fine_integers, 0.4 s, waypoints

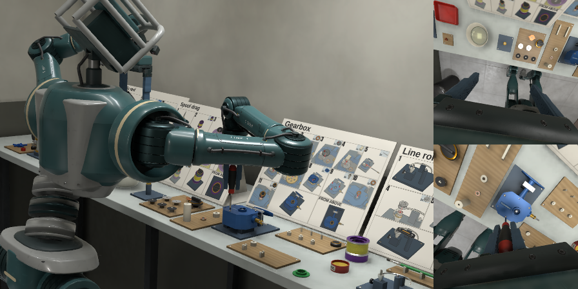R 395 -107 936, 0 0 -100, 74 -67 0, 20. L 330 276 1131, 0 0 -100, 0 -100 0, 110. Base. Camera -811 -1435 1416, 64 74 -20, 76 -64 5
39537,-10660,93636,-28710,-12654,11,2048,33042,27579,113126,31412,-2,-2,11000,0,0,0

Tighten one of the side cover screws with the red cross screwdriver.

39468,-10737,93213,-31243,-3075,9,44,33045,27576,113123,31413,-2,-2,11000,-1,0,0
